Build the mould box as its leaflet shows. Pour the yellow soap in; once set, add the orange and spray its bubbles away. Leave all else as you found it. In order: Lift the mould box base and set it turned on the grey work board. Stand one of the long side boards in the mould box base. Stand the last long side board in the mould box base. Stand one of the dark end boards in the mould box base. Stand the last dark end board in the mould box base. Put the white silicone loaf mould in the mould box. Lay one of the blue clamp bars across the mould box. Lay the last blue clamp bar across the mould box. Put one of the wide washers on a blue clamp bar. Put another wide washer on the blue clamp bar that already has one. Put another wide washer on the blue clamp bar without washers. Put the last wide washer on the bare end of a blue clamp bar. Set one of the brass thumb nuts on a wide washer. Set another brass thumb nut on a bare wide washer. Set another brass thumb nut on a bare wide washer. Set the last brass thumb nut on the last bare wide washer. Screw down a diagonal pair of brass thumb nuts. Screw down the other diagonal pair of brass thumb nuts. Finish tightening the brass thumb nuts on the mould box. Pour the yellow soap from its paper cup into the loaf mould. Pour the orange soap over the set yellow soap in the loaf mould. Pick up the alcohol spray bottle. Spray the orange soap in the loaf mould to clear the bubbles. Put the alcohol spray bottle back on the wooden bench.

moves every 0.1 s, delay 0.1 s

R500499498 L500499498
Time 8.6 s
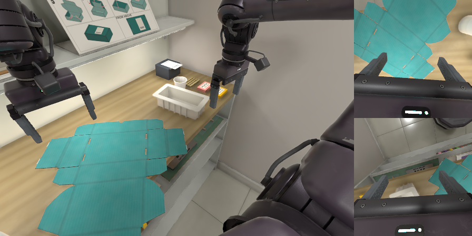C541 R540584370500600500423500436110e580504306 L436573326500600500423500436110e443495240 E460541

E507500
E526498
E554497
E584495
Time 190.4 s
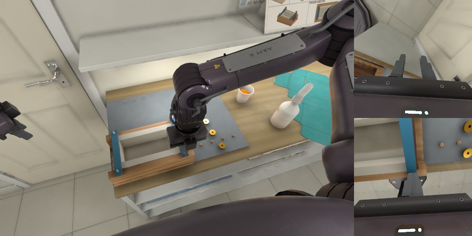C554 R508637317499600500596501527000e576540323 L382619323496599516428486568032e373541239 E484554

R502502494500499499500
R502502494499502500500
R501501494499503500500
R501501494499501500500
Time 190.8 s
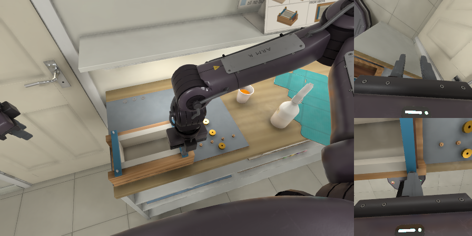C554 R508637316500600500596500528000e575539323 L381619323496599516428486568032e373541239 E484554

R500502495499497500500
R499502497499496500500
R498502498500499500500
R498501498500502500500
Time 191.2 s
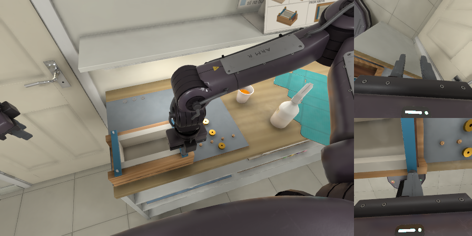C554 R507637315500600500595500530000e574540323 L381619323496599516428486568032e373541239 E484554

R497501499499503500500
R497501500
R497502501500499501500
R498502502500496501500
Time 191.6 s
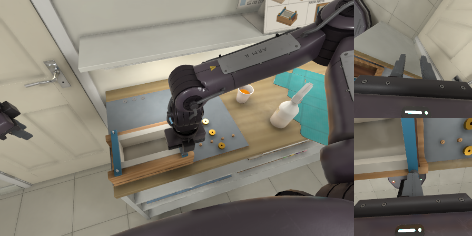C554 R506637315501600499596499527000e573540324 L381619323496599516428486568032e373541240 E484554

R500501502
R500501503501501500500
R499501504501504500500
R500501504
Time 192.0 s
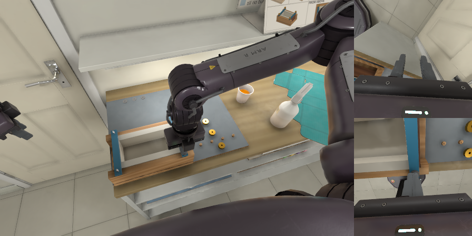C554 R506637316501600499596500529000e573540324 L381619323496599516428486568032e373541240 E484554

R502501503500500501500
R503501502501497501500
hold
R504502502500500500500
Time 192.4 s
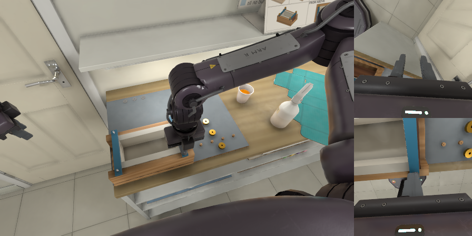C554 R506637317500600499596500529000e574540324 L381619323496599516428486568032e373541240 E484554

R505502501500503500500
hold
R505501502
R507502501501498499500
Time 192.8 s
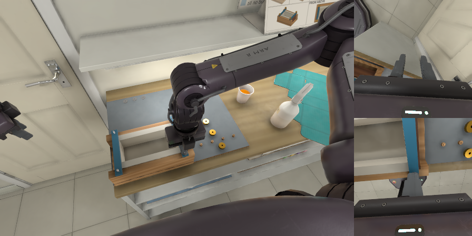C554 R506637317499600499596501527000e575540324 L382619323496599516428486568032e374541240 E484554

R506502500501497500500
R505501498500499500500
R504502497500502499500
R503502496500503499500
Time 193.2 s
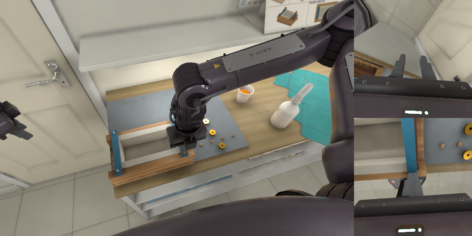C554 R507637317499600500596501529000e576540323 L382619323496599516428486568032e373541240 E484554

hold
hold
R502496496500499500500
R502492494500497500500
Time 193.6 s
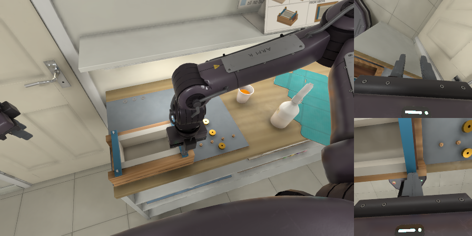C554 R507637317500600500596500526000e575540323 L381619323496599516428486568032e373541239 E484554

R502490493500497499500
R502491492499498499500e496489499
R500494495
hold
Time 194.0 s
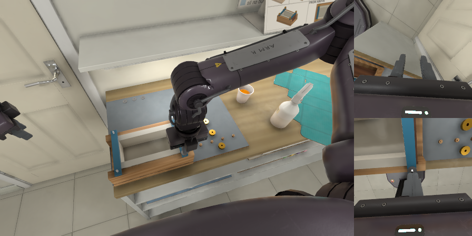C554 R508634314501600499595500530000e575537323 L381619323496599516428486568032e373541239 E484554

hold
hold
hold
R502501501
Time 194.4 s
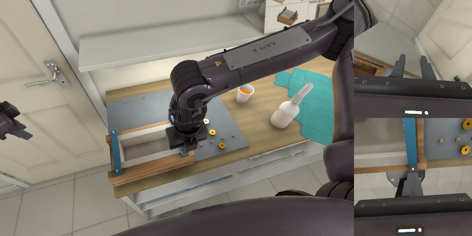C554 R507633314501600499595500530000e575536323 L381619323496599516428486568032e373541239 E484554

R501503502501500500500
R500504503501501501500
R500504503
R501504502
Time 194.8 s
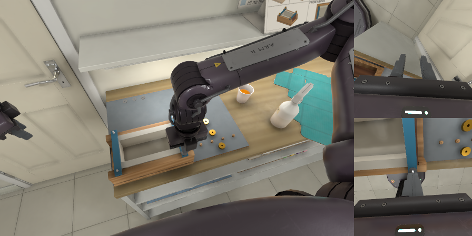C554 R507635315500600500596500529000e575537323 L381619323496599516428486568032e373541239 E484554

R501504501
R500504500
R501505500
R501505500
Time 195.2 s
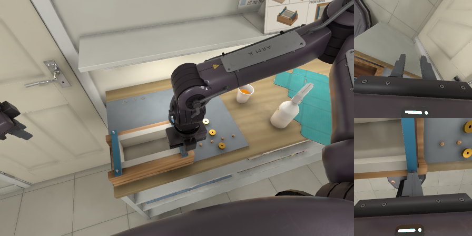C554 R507637316500600500596500529000e574538323 L381619323496599516428486568032e373541239 E484554

R501505499
R501500499
hold
R501500500
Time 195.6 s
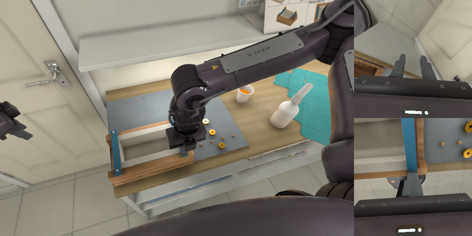C554 R507637316500600500596500529000e574538324 L381619323496599516428486568032e373541240 E484554

hold
hold
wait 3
R501501500
R501501500501501500500
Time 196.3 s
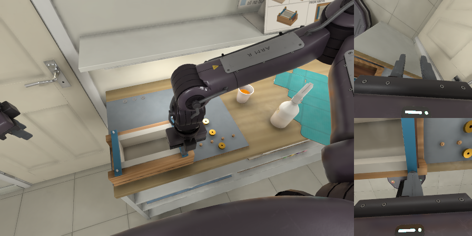C554 R507637316500600500596500529000e574538323 L381619323496599516428486568032e373541239 E484554

R501501499
R501501499500500500500
R502501499
hold
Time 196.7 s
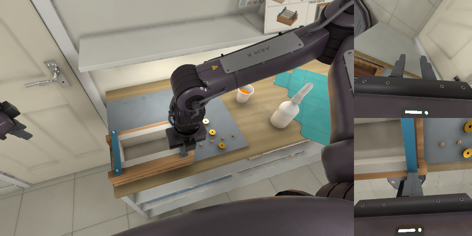C554 R507637316500600500596500529000e574539323 L381619323496599516428486568032e373541239 E484554

R502501500
hold
R501502500
R501503500
R501505500
R501507499
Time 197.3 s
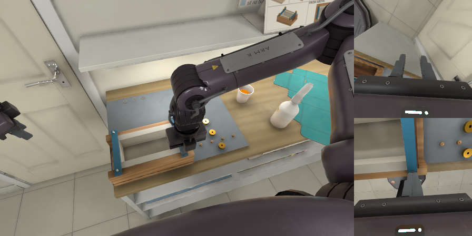C554 R507637316500600500596500529000e574539324 L381619323496599516428486568032e373541240 E484554

R501500500
hold
hold
hold
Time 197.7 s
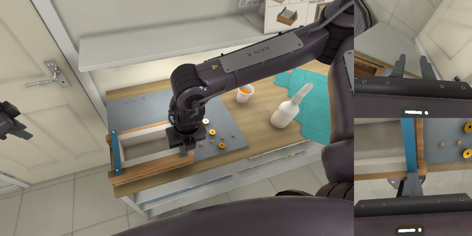C554 R507637316500600500596500529000e574539323 L381619323496599516428486568032e373541240 E484554

hold
hold
hold
R501501498
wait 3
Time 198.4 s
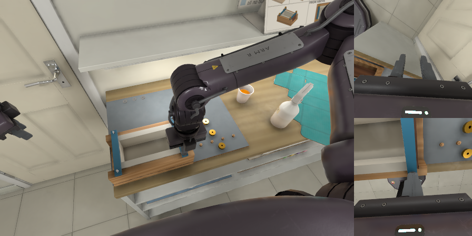C554 R507637316500600501596500529000e574539323 L381619323496599516428486568032e373541239 E484554

R502502498
hold
R501501498
R501502497
hold
R500501498
hold
R500502499
R501501499
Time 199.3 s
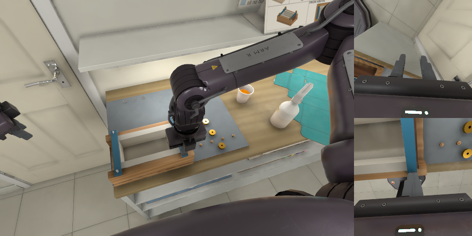C554 R507637316500600501596500529000e574539323 L381619323496599516428486568032e373541239 E484554

R501501500
hold
R502502500
R503502499
hold
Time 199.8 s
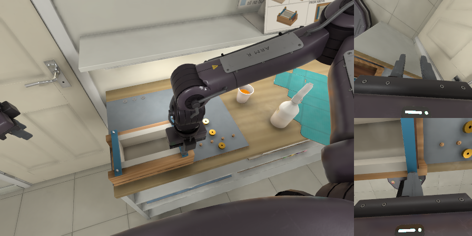C554 R507637316500600500596500529000e574539324 L381619323496599516428486568032e373541240 E484554

R503501499
R503501498
R503502497
hold
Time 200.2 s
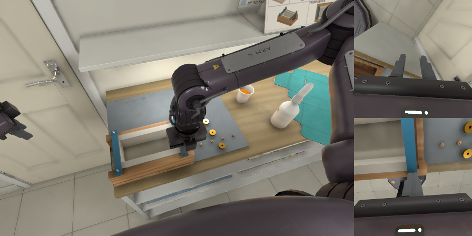C554 R507637316500600500596500529000e575539323 L382619323496599516428486568032e373541239 E484554

R502501496
hold
R501502496
R500502497
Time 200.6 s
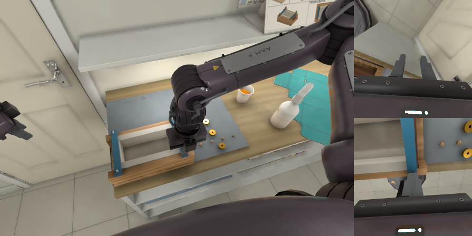C554 R507637316500600501596500529000e575539323 L381619323496599516428486568032e373541239 E484554

R499502498
R498501499
R498501500
R498502501
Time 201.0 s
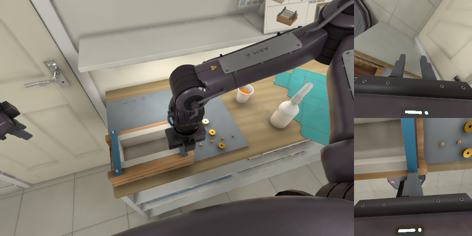C554 R507637316500600500596499529000e573539324 L381619323496599516428486568032e373541239 E484554

R498501502
R499501504
R500501504
R502501503
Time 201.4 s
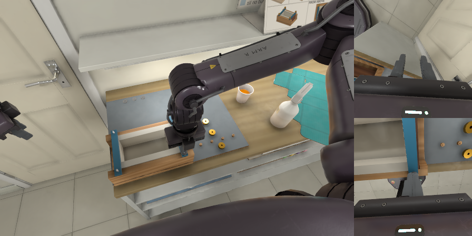C554 R506637317500600500596500529000e573539324 L381619323496599516428486568032e373541240 E484554

R503501503
R504502502
R506501500
R506502499
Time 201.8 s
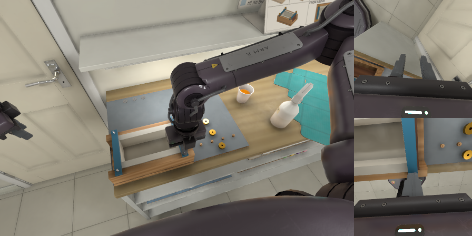C554 R507637317500600500596500529000e574539324 L381619323496599516428486568032e373541240 E484554

R506502498
R506502497
R506501496
R505502495
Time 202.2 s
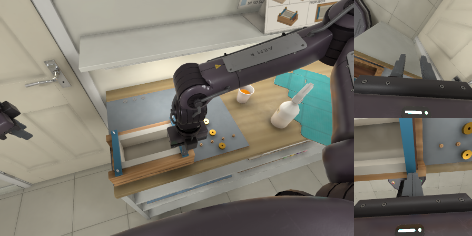C554 R508637317499600500596500529000e576539323 L382619323496599516428486568032e374541239 E484554

R503502494
R502501493
R502502493
R500502494
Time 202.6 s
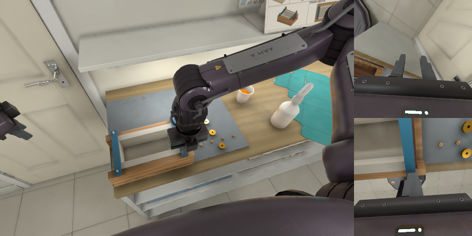C554 R508637316500600501596500528000e576539323 L381619322496599516428486568032e373541239 E484554

R499502494
R499502494
R498501495
hold
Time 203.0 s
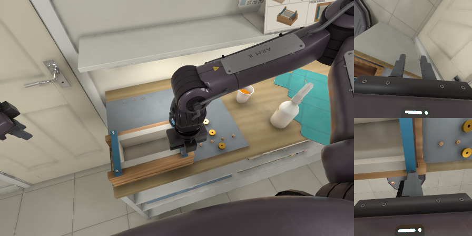C554 R507637315500600501596499528000e574539323 L381619322496599516428486568032e373541239 E484554

R499502498
R501501500
hold
R502502500
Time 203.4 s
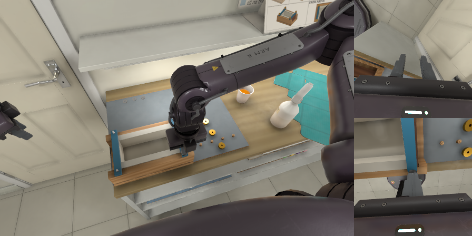C554 R507637315500600501596500529000e574539324 L381619323496599516428486568032e373541240 E484554

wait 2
R501501500
R500501500
hold
R499502501
R498502501
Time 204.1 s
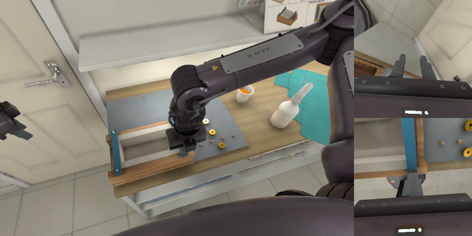C554 R507637315500600500596500529000e574539324 L381619323496599516428486568032e373541240 E484554

R497501502
R498501503
R499501502
R500501502
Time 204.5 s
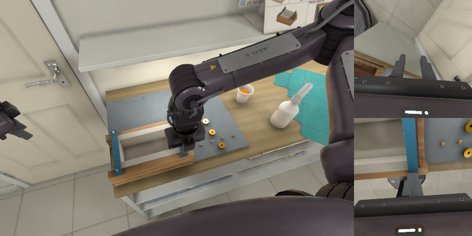C554 R506637316501600500596500529000e573539324 L381619323496599516428486568032e373541240 E484554

R501501501
R502502501
R504502500
R504501501
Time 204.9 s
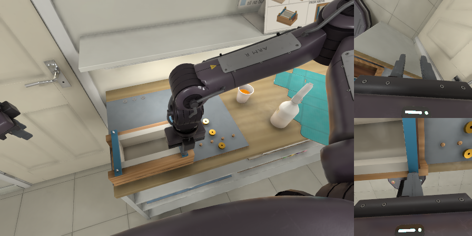C554 R506637317500600500596500529000e574539324 L381619323496599516428486568032e373541240 E484554

R505502501
R506502501
R507502500
R507502499
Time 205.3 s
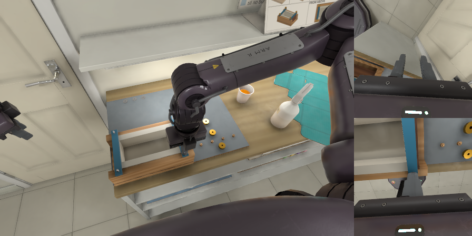C554 R507637317500600500596500529000e575539324 L382619323496599516428486568032e374541240 E484554

R506502498
R505502496
R505501495
R504502494
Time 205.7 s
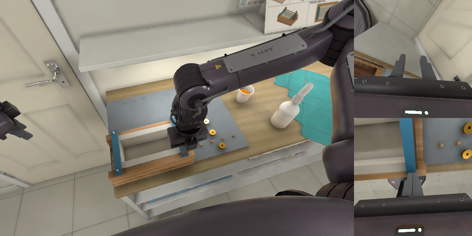C554 R508637317499600501596501529000e576539323 L382619323496599516428486568032e374541239 E484554

R501502494
R500502494
R499502494
R498502495
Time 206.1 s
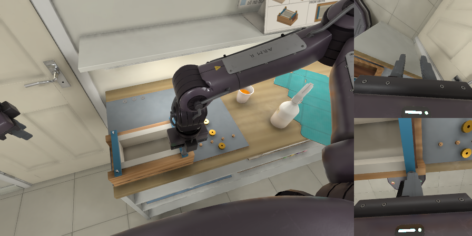C554 R508637316500600501596500528000e575539323 L381619322496599516428486568032e373541239 E484554

R498501495499501500500
R498501495499502500500
R500502498
R502502499
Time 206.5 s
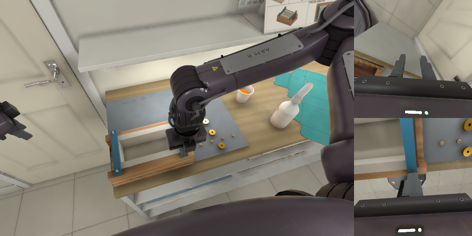C554 R507637315500600501596499527000e574539323 L381619323496599516428486568032e373541239 E484554

hold
R502501500
R503502500
R502502500
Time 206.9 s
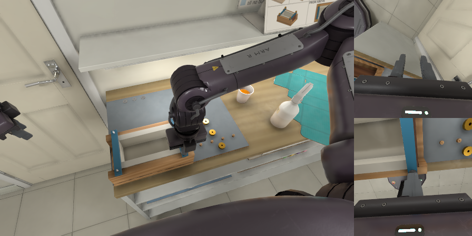C554 R507637315500600500596500527000e574540324 L381619323496599516428486568032e373541240 E484554

R502502499500499500500
R502502499500497500500
R502502500500497500500
R501501500
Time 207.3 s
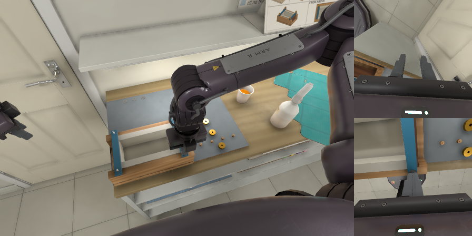C554 R507637315500600500596500529000e575540324 L381619323496599516428486568032e373541240 E484554

R502502499500502500500
R502501500500504500500
R501502500500502500500
R502502500500499500500
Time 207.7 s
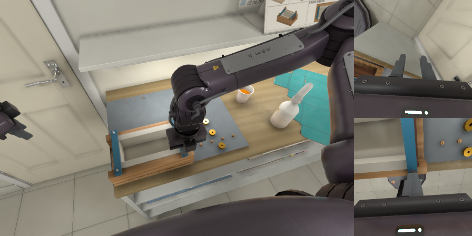C554 R507637315500600500596500527000e575540324 L381619323496599516428486568032e373541240 E484554

R502502499500497500500
R502501499
R502501500500501500500
R502502499500503500500
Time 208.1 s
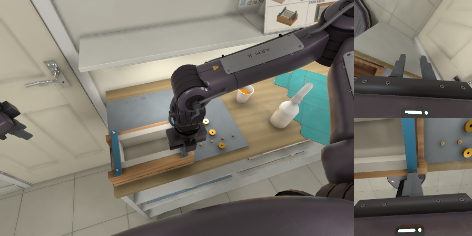C554 R507637315500600500595500530000e575540324 L381619323496599516428486568032e373541240 E484554

R502502498
R502502498500499500500
R502501498500497500500
R502502497500497500500
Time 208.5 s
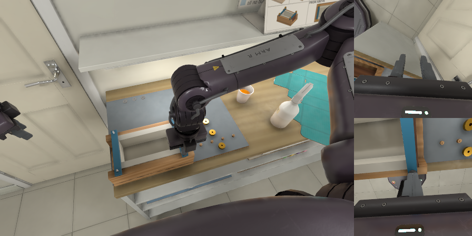C554 R507637315500600500596500528000e575540323 L381619323496599516428486568032e373541239 E484554

R501502497500500500500
R501501497500503500500
R501502497500503500500
R500502497499500500500
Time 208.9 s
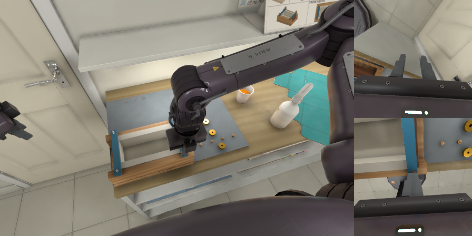C554 R507637315500600501596500528000e574540323 L381619323496599516428486568032e373541239 E484554

R500502498499497500500
R501501498500497500500
R501501499500499500500
R501502500499502500500
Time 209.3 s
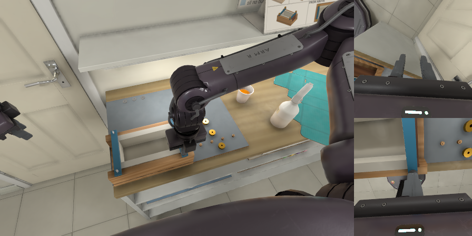C554 R507637315500600501595500530000e574540324 L381619323496599516428486568032e373541239 E484554

R501502500500504500500
R502501500500502500500
R503501500500498500500
R503502500500496500500
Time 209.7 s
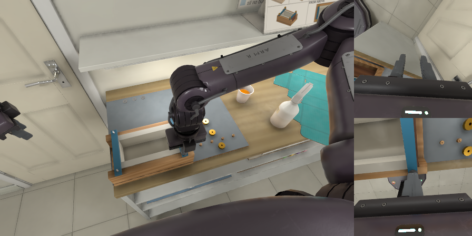C554 R507637315500600500596500527000e574540324 L381619323496599516428486568032e373541240 E484554

R503502500500498500500
R504502500500502500500
R504501499500504500500
R504502498
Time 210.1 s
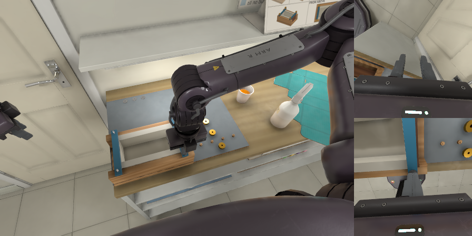C554 R507637316500600500596500529000e575540324 L381619323496599516428486568032e373541240 E484554

R503502498500499500500
R502502497500497500500
R502502497500497499500
R501502497500500499500
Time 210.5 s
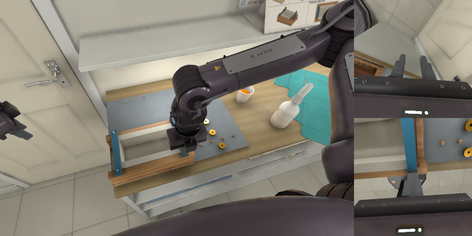C554 R507637315499600500596501529000e576540323 L381619323496599516428486568032e373541239 E484554

R500501497500503500500
R500502497499503500500
R500501497499500500500
R499501498500497500500
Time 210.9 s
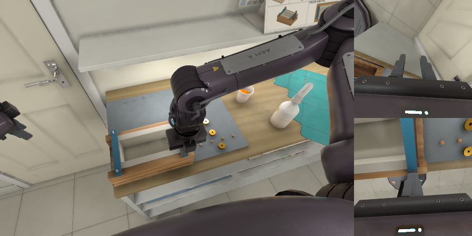C554 R507637315500600501596500527000e574540323 L381619323496599516428486568032e373541239 E484554

R499502500500496500500
R500501500500499500500
R500501501500503501500
R501501502500504501500
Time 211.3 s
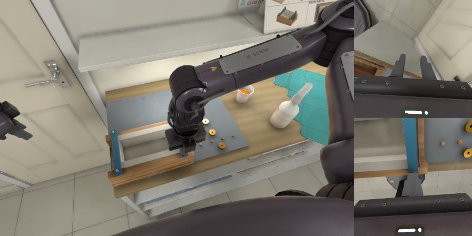C554 R507637315501600501595499530000e574540324 L381619323496599516428486568032e373541240 E484554

R501502503500501500500
R502501503500498500500
R504501502500497500500
hold
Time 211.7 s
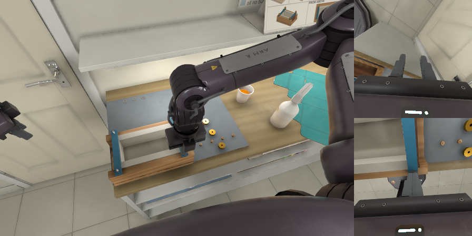C554 R507637316500600500596500529000e574540324 L381619323496599516428486568032e373541240 E484554

R504502501501502500500
R505502499501504500500
R505501498
R505501497500498500500
